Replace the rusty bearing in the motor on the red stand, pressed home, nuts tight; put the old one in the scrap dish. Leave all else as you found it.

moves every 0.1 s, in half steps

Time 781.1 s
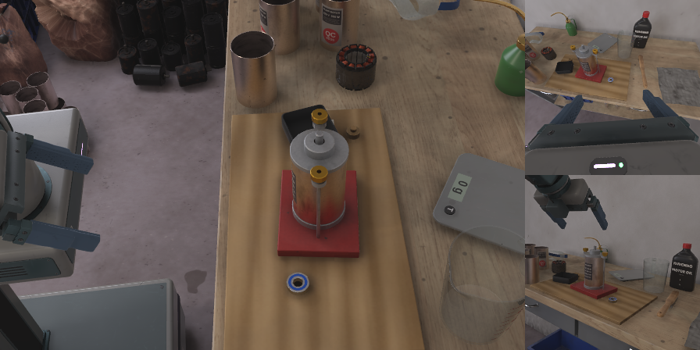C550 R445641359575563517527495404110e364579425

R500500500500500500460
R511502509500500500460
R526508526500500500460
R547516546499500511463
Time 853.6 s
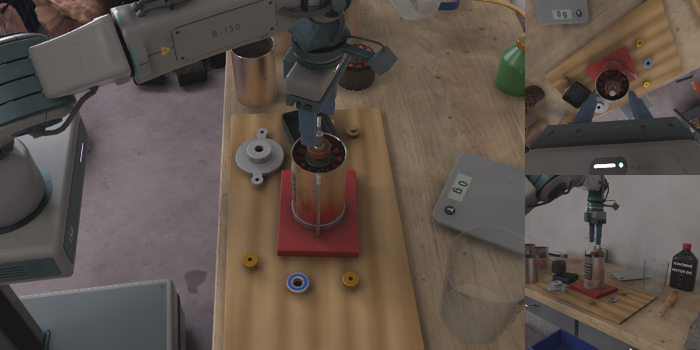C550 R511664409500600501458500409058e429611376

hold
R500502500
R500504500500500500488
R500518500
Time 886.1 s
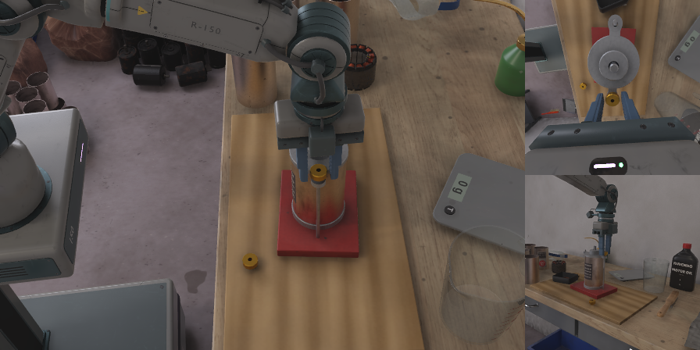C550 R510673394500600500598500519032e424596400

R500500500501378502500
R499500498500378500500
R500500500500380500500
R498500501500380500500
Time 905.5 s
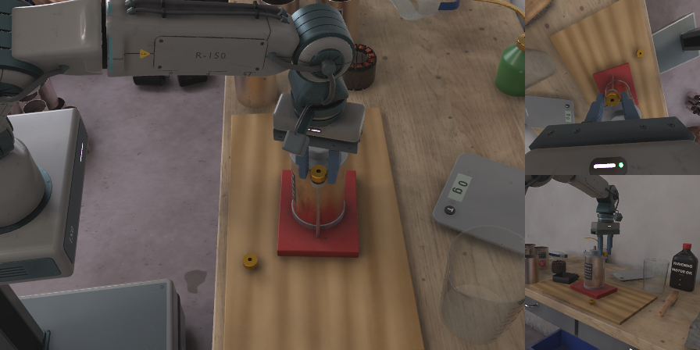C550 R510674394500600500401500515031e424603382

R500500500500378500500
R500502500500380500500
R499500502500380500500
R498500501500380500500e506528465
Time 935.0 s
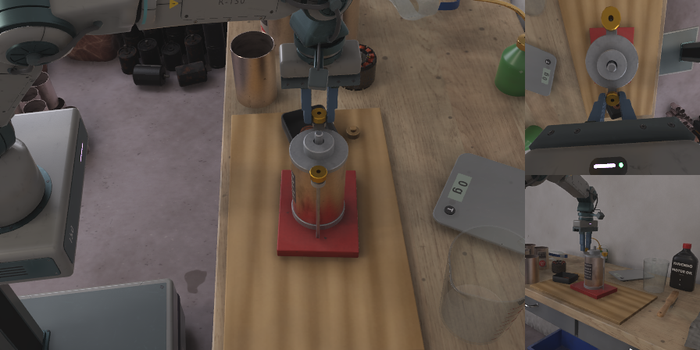C550 R512674423500600500400500508024e429602394

R500498500500622500500e494486529
R500498500500622500500
R498498501500620500500
R498498501500620500500
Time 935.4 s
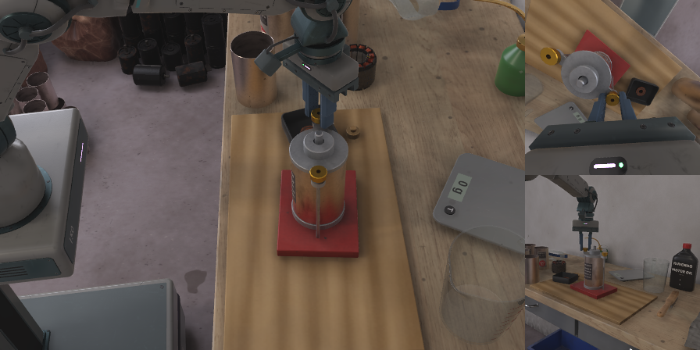C550 R512674423500600500444500583024e428599401

R498498501500622500500
R498498501500622500500e497494524
R498498501500620500500
R498498501500620500500
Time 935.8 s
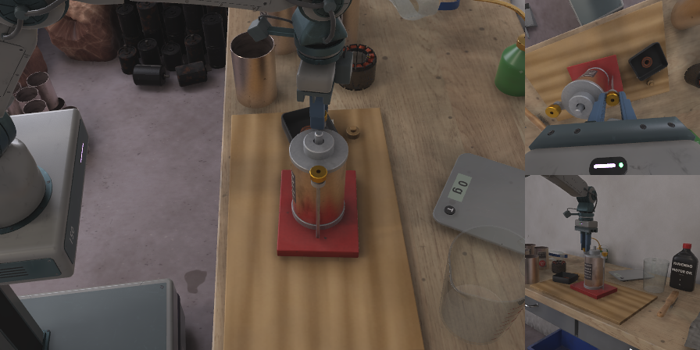C550 R512674423500600500530500595024e427597407

R498498501500622500500
R498498501500622500500
R500498500500620500500
R500498500500620500500e499496519
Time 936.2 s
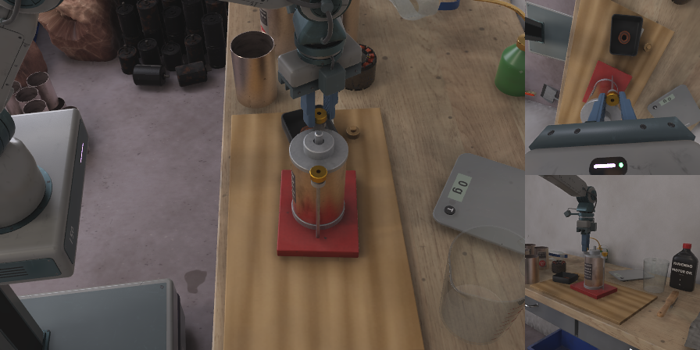C550 R512674423500600500593500536024e426596413

R500498500500620500500
R500498500500622500500
R500498500500614500500
R501498502500572500500
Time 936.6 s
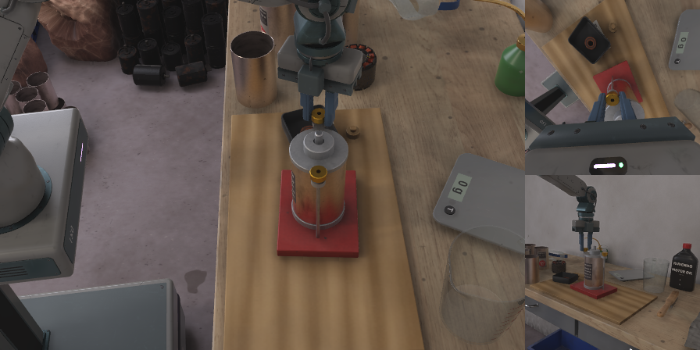C550 R512674423500600500589500455024e426595417

hold
hold
hold
R500498500500488500510
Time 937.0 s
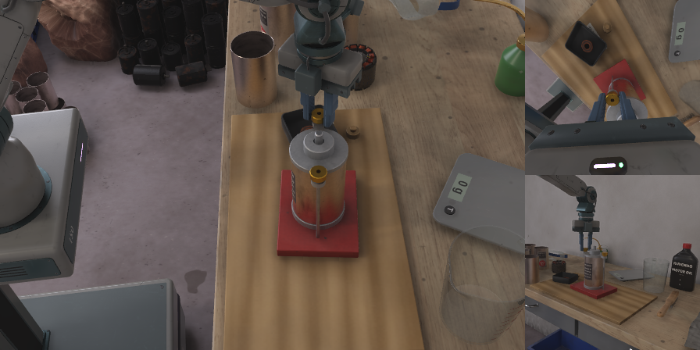C550 R512674423500600500587500451024e426595418

R500498500500470500507
R500498500500434500500
R500500500500398500500e501504475
R500500500500382500500
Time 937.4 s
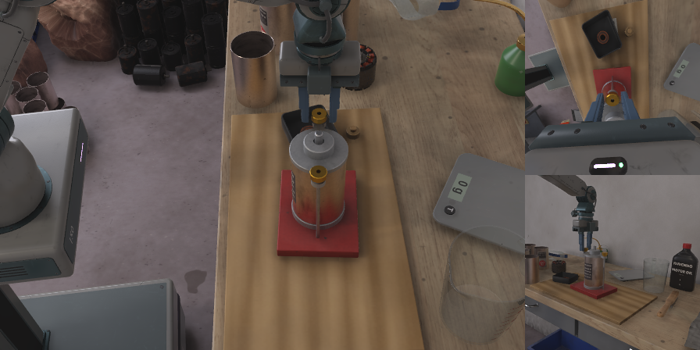C550 R512674423500600500600500506031e426595415

R499500498500380500500
R500500500500378500500
R500502500500378500500
R500502500500380500500
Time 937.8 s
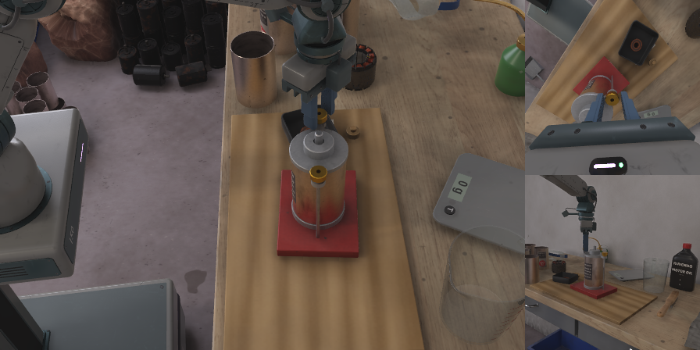C550 R512674423500600500558500582031e426596410

R498500501500380500500e504506470
R498500501500378500500
R499500498498378501500
R500500500498380501500
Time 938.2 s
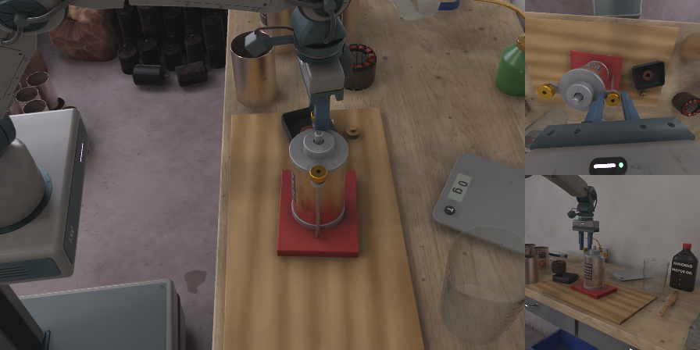C550 R512674423500600500472500596031e427597404

R501500502501380502500
R500500500501380502500e507514467
R499500498500378500500
R499500498500378500500
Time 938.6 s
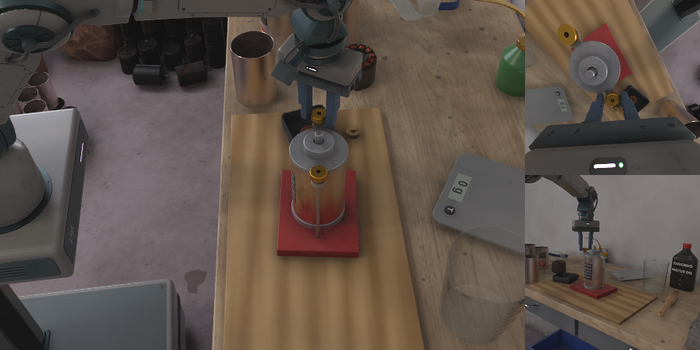C550 R512674423500600500408500538031e428600398

R500500500500380500500
R500502500500380500500e509518466
R500500500500378500500
R500500500500378500500
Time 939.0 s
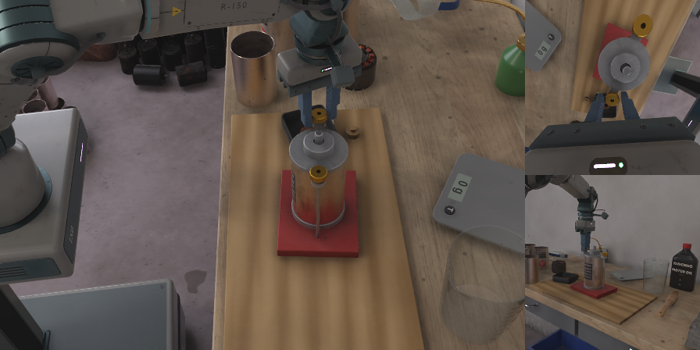C550 R512674423500600500413500452031e430604391

R499500502500380500500
R500500500500380500500e511528466
R500500500500388500500
R500502500500430500500
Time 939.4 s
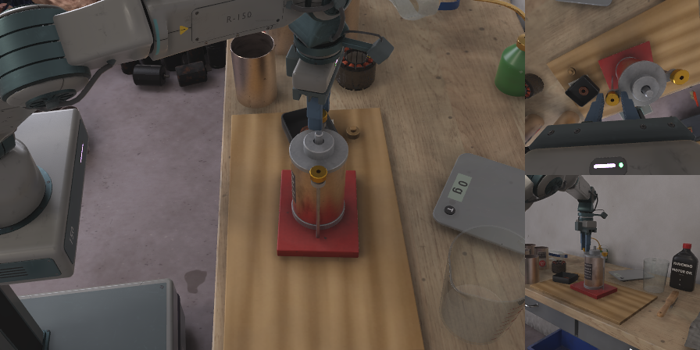C550 R512674423500600500476500403031e432609385

R498500501500474500500
hold
hold
R500500500500512500469
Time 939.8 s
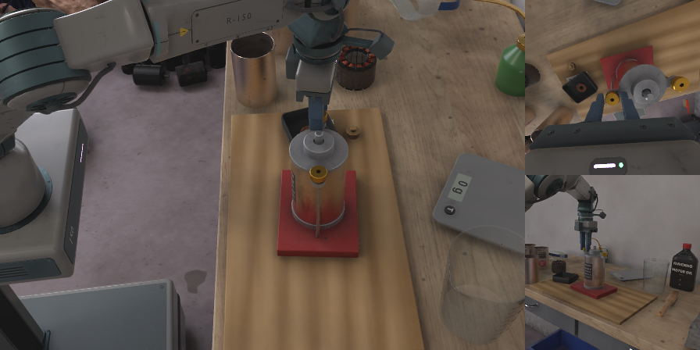C550 R511674423500600500480500402031e432609384

R501500502500528500500
R501500502500562500500
R500500500500594500500
R500500500500610500500
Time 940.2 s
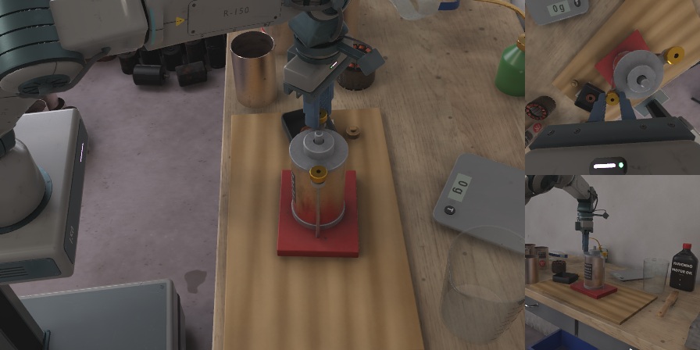C550 R511674423500600500434500425023e431606388

R500500500500612500500e493482525
R500500500500612500500
R499500498500612500500
R499500498500612500500
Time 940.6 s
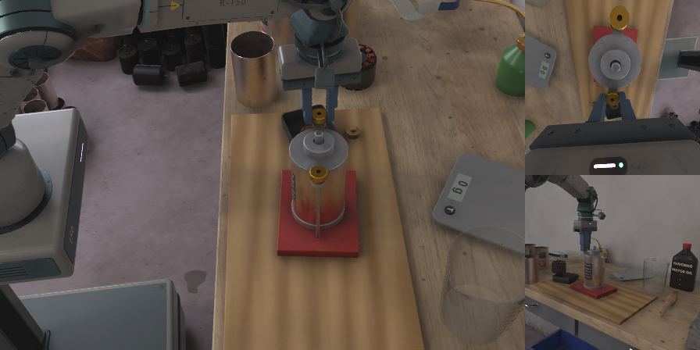C550 R512674423500600500400500498023e430602394

R499500498500612500500
R499500498500612500500
R499500498500612500500e494488523
R498500499500612500500
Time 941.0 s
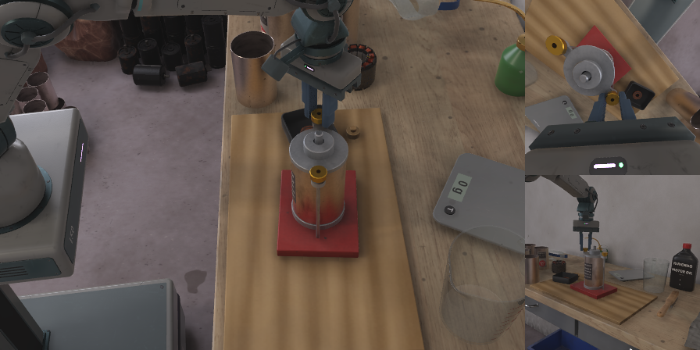C550 R512674423500600500431500573023e428599400

R498500499500612500500
R498498499500612500500
R498498501500610500500
R498498501500610500500
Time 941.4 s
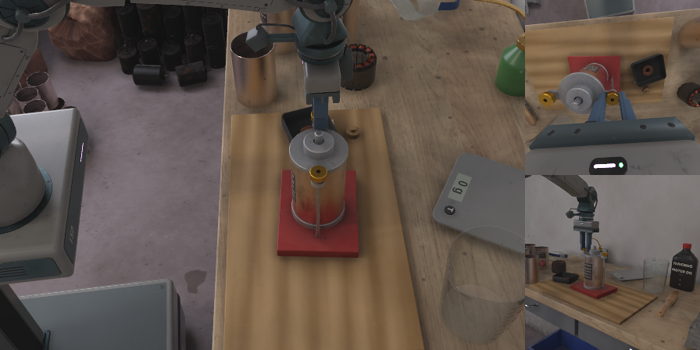C550 R512674423500600500507500600023e427597406

R498498501500612500500e497496520
R498498501500612500500
R498498501500612500500
R498498501500612500500
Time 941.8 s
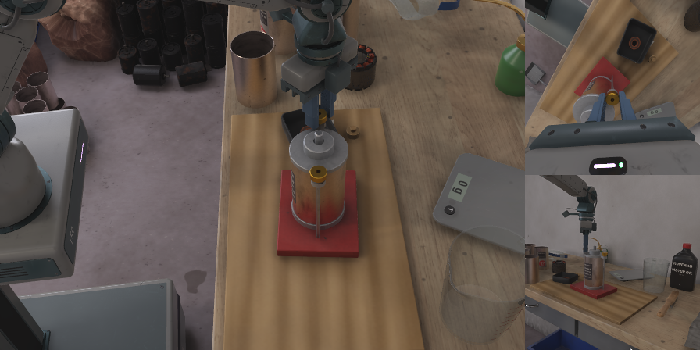C550 R512674423500600500578500562023e426596410

R498498501500612500500
R498498501500612500500
R499498502500610500500
R501498502500600500500
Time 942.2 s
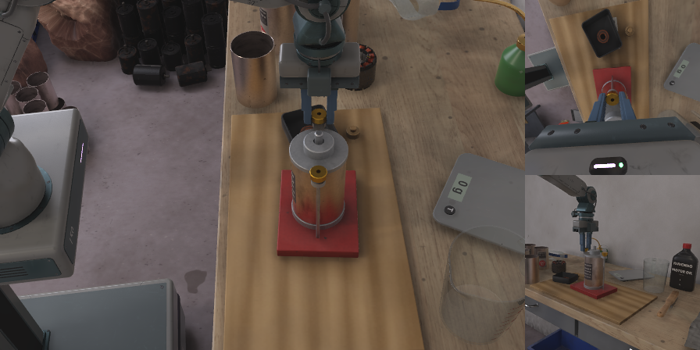C550 R512674423500600500599500486023e426595416

R501498502500588500500e501500510
R501498502500574500500
R501498502500564500500
R501498502500558500500
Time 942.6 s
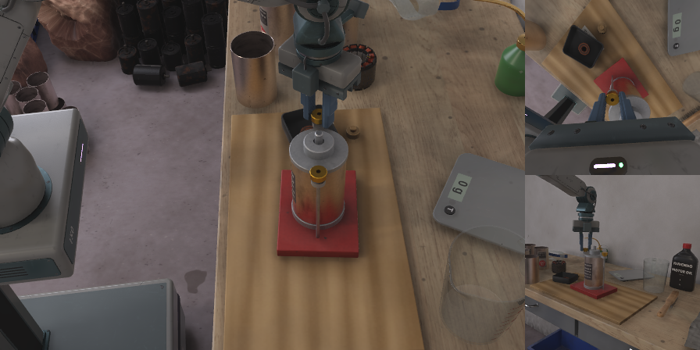C550 R511674423500600500578500438023e426595418

R501498502500556500500
R501498502500556500500
R502498501500556500500
R502498501500542500500
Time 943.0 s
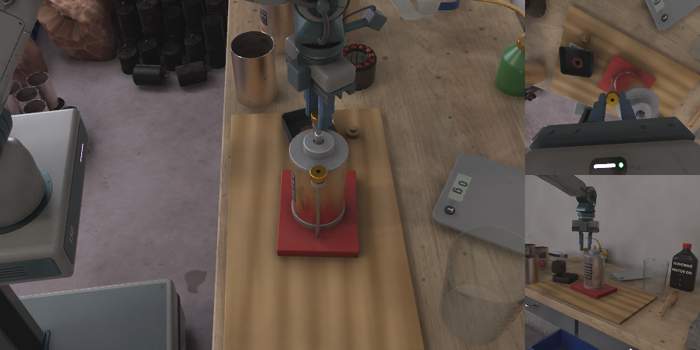C550 R511674423499600500549500413023e426595421

R502498501500528500500
R500500500500494500500
hold
hold
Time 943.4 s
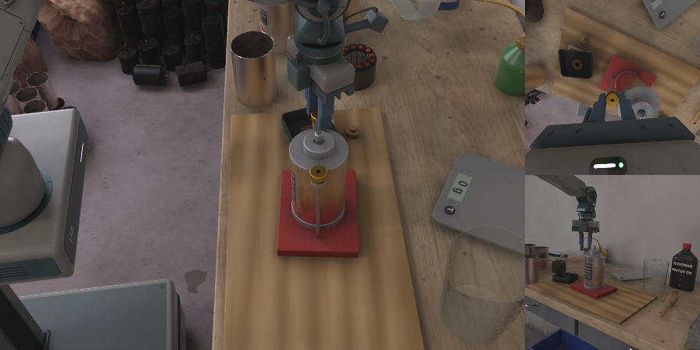C550 R512674423499600500548500412023e426595421

hold
hold
R500500500500496500511
hold
hold
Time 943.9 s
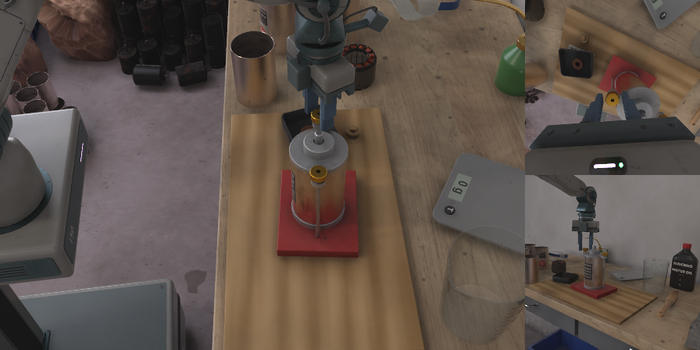C550 R512674423499600500549500413034e426595421

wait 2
R500498500
R500490500
R499468498500496500500
R499450484500486500500
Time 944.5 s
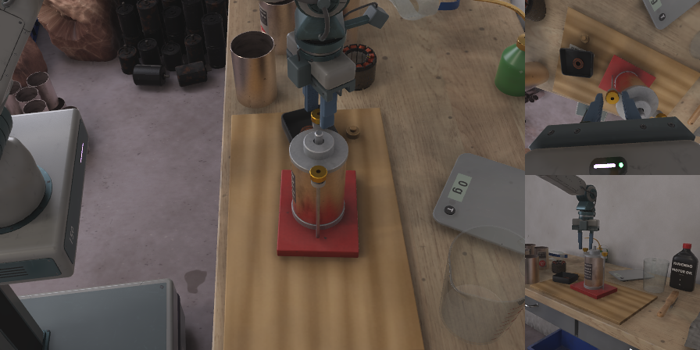C550 R512671423499600500550500414034e426595421

R498446444500470500500
R497460407500456500500
R495484387500452500500
R495506391500456500500
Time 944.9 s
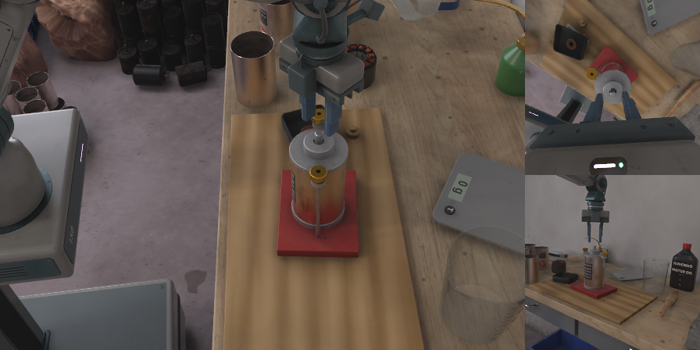C550 R511663406500600500572500431034e424594414

R497520420500468500500
R498524452500480500500
R499516482
R499504496
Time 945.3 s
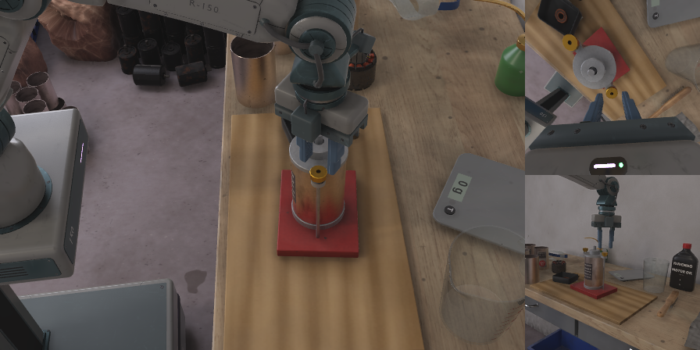C550 R511667394500600500583500444034e425595409

hold
hold
R500516500
R498530501
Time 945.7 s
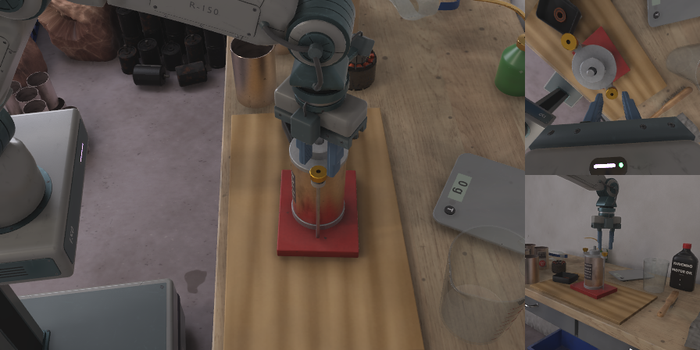C550 R511669394500600500583500444034e425595409

R498534501
R500528500
R500516500
hold
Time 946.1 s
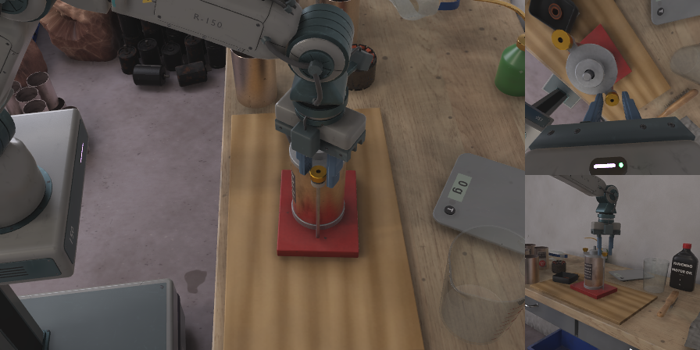C550 R511674394500600500583500444034e426596409

hold
hold
R499500498500500500466
hold
hold
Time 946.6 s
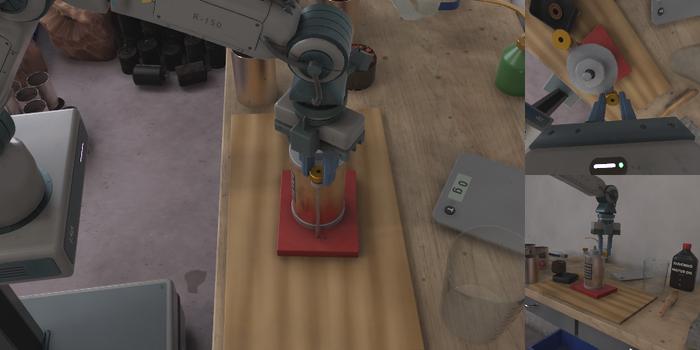C550 R510674394500600500583500444023e426596409

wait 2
R502500499500504500500
R502500499500512500500
R502500499500524500500
R502500499499530498500
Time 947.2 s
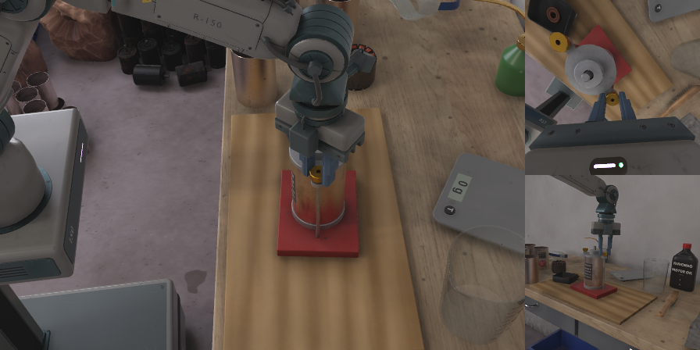C550 R510674394500600500578500438024e426596409

R500500500500500500500
hold
hold
hold
hold
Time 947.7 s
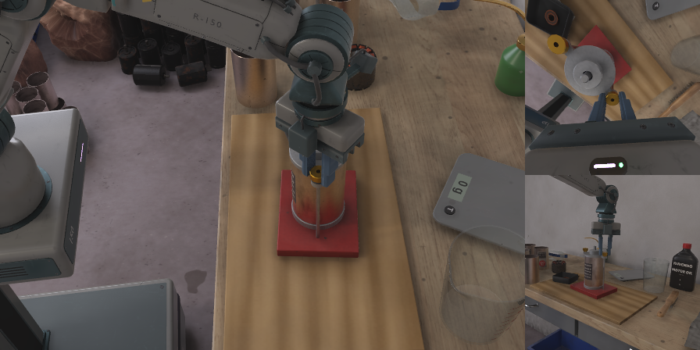C550 R510674394500600500578500437023e426596410

R500500500500498500515
hold
hold
hold
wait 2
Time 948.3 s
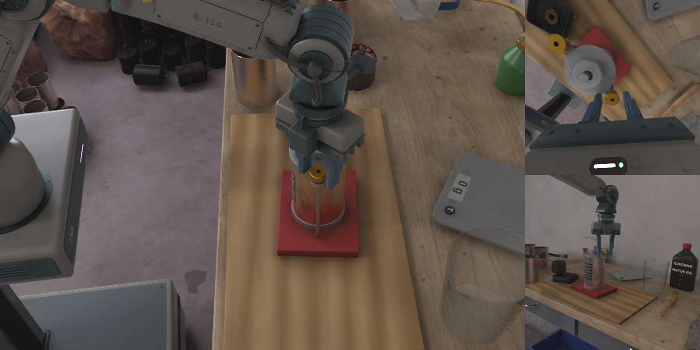C550 R510674394500600500578500437038e426596410

R500498500
R500486500
R500468500499500496500
R494450502498500486500
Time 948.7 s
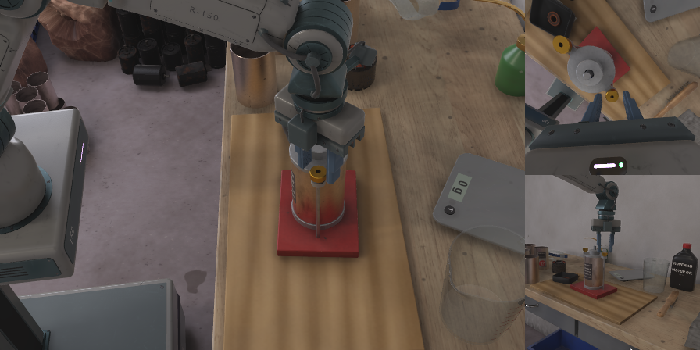C550 R510670394502600499578498438038e425595410

R482440503495500470500
R470436505491500457500
R462434507489500449500
R462436507490500447500
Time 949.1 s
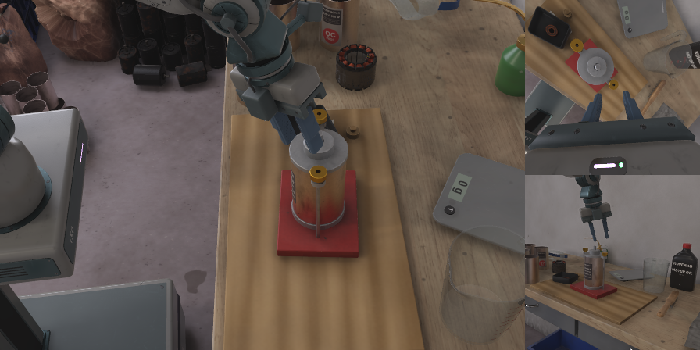C550 R504656395534594494573469439038e403584414

R464442506491500448500
R470454505492500461500
R475466505496500478500
R486480502498500492500
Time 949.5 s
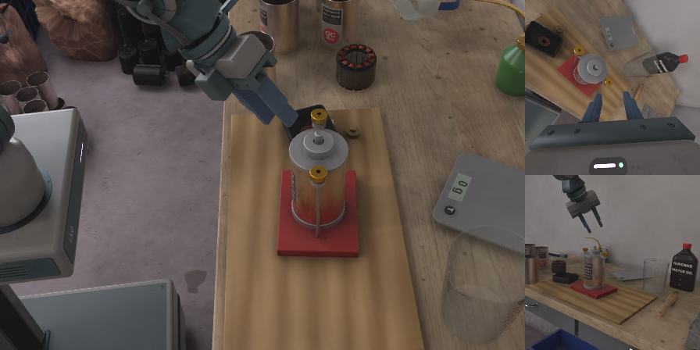C550 R498647397556582490563450440038e382579419

R494492500499500498500
hold
hold
hold
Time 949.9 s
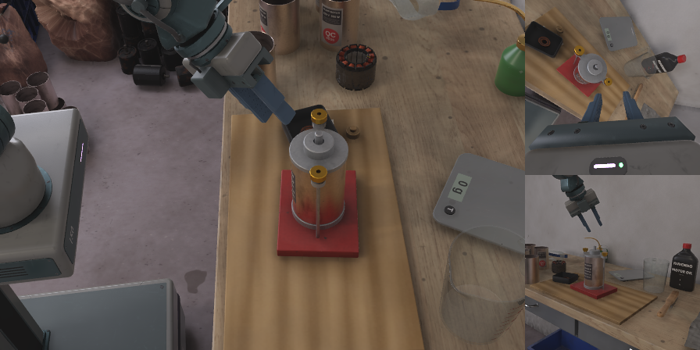C550 R497647397556582490563450440038e380579419

hold
hold
hold
hold
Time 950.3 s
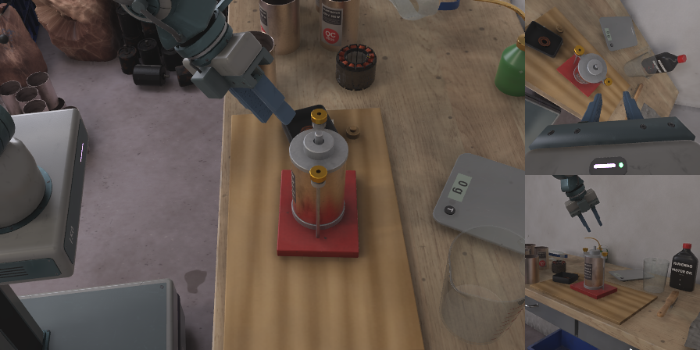C550 R497647397556582490563450440038e380579419

done
